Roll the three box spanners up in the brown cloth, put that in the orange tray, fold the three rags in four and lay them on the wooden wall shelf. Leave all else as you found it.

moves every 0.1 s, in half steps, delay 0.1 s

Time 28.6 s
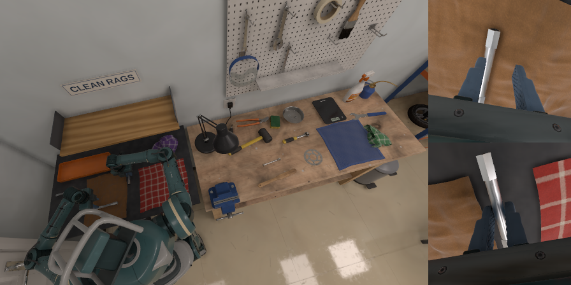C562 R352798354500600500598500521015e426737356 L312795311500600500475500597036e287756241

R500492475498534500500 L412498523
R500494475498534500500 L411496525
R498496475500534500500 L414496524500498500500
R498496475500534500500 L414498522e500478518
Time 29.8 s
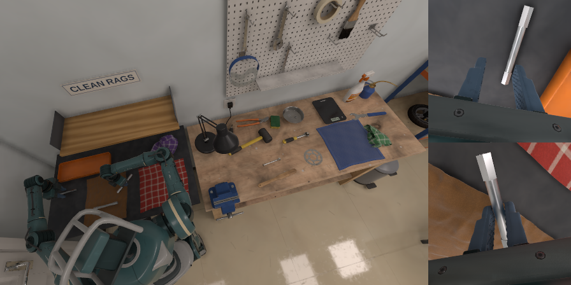C562 R351794338500600500585500447015e424736355 L257796327501600500471500596036e293744261

R490496473500534500500 L487512509
R483498471500534500500
R465502467498534500500
R450504463500534500500
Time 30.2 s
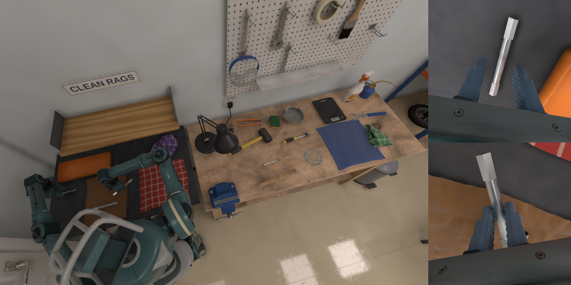C562 R349793332500600500568500427015e420735354 L254799329500600500471500596036e297743268

R442506461500532500500
R440506458500532500500
R442504459500534502500
R442506461500534502500
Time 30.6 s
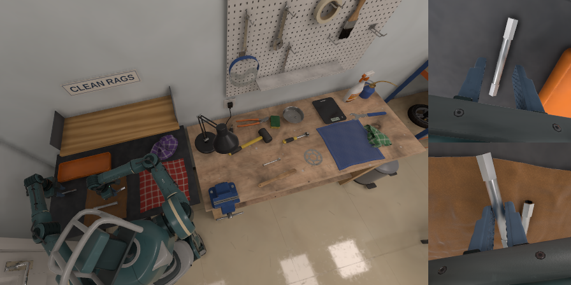C562 R337794323501600500547499412015e407736346 L254799329500600500471500596036e297743268

R443512465500530500500
R448516468500524500500
R464520481501514502500
R480520491
